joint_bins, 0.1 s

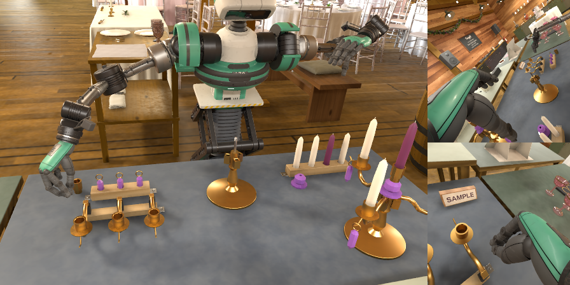R joints 38 69 -18 73 52 -61 58, 570 -611 126, 23 20 -95, 55 -84 -4, 0, tips 14 40 124, 23 47 125, 6 49 125, -10 41 61, -21 40 55. L joints 126 105 -88 124 141 -62 -40, 382 262 392, 25 -44 -87, -43 75 -50, 96, tips 15 12 123, 21 -106 124, 4 -106 125, -13 -107 122, -28 -104 102. Torso joints 206. Base. Camera 1386 -409 716, -85 21 -49, 22 97 4

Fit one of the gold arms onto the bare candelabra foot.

144 121 116 120 122 123 129 1 128 128 128 128 128 128 128 128 128 128 128 128 128 128 128 128 128 128 128 128 128 128 255 128 128 128 128 128 128 128 128 128 128 128 128 128 128 128 128 128 128 128
